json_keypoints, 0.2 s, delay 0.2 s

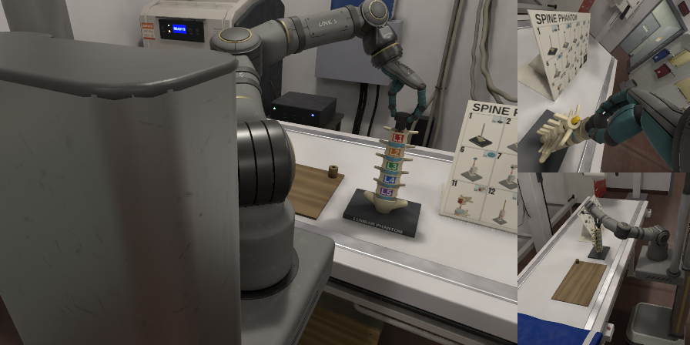R 517 -133 271, 1 0 -100, -23 -97 0, 24, tips 13 20 104, 20 56 105, 5 58 106. Base. Camera -279 -195 515, 78 41 -47, 47 -88 1
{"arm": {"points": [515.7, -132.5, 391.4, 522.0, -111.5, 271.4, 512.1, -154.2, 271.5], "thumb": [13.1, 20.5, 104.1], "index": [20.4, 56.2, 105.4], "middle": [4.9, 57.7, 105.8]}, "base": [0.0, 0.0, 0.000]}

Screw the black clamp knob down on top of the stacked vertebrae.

{"arm": {"points": [514.8, -131.6, 390.5, 523.7, -121.2, 270.4, 505.8, -143.4, 270.6], "thumb": [12.4, 33.7, 101.0], "index": [18.1, 45.2, 102.4], "middle": [5.4, 48.1, 102.0]}, "base": [0.1, 0.1, 0.000]}
